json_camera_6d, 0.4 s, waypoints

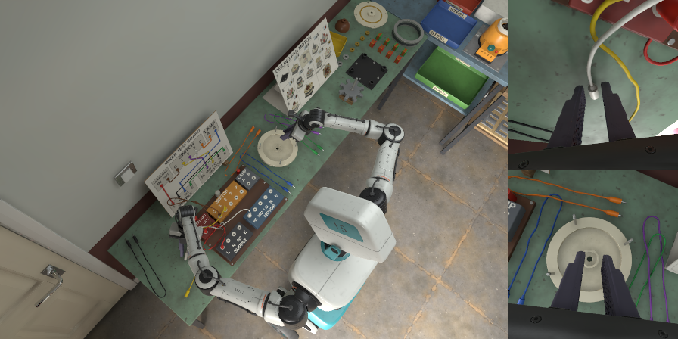R 138 -157 1869, -43 18 89, 41 -83 37, 23. L -294 364 1788, -11 75 65, 99 17 -2, 23. Base. Camera 1825, 5 -39 -92
{"right": {"position": [0.138, -0.157, 1.869], "rotation": [-0.805, -0.523, -0.279, 0.412, -0.833, 0.370], "gripper": 0.023}, "left": {"position": [-0.294, 0.364, 1.788], "rotation": [0.127, -0.643, 0.755, 0.986, 0.166, -0.024], "gripper": 0.023}, "base": [0.000, 0.000, 0.000]}

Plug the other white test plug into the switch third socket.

{"right": {"position": [0.137, -0.158, 1.870], "rotation": [-0.805, -0.519, -0.286, 0.409, -0.836, 0.367], "gripper": 0.023}, "left": {"position": [-0.294, 0.364, 1.788], "rotation": [0.127, -0.643, 0.755, 0.986, 0.167, -0.024], "gripper": 0.000}, "base": [0.000, 0.000, 0.000]}
